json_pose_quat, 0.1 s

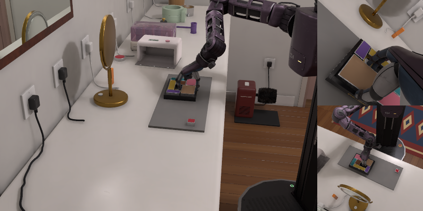R 489 -155 42, 0 -1 -100, 94 -34 0, 55, tips 13 5 104, 20 72 105, 5 72 105, -9 36 47, -18 35 43. Base. Camera 882 1332 735, -16 -88 -45, -98 17 1
{"arm": {"position": [0.489, -0.155, 0.042], "rotation": [0.003, 0.818, 0.575, -0.001], "gripper": 0.055, "thumb": [0.013, 0.005, 0.104], "index": [0.020, 0.072, 0.105], "middle": [0.005, 0.072, 0.105], "ring": [-0.009, 0.036, 0.047], "little": [-0.018, 0.035, 0.043]}, "base": [0.000, 0.000, 0.000]}

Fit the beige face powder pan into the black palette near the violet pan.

{"arm": {"position": [0.490, -0.151, 0.061], "rotation": [0.003, 0.809, 0.587, -0.001], "gripper": 0.049, "thumb": [0.013, 0.011, 0.104], "index": [0.020, 0.069, 0.105], "middle": [0.005, 0.070, 0.105], "ring": [-0.009, 0.034, 0.055], "little": [-0.017, 0.033, 0.050]}}
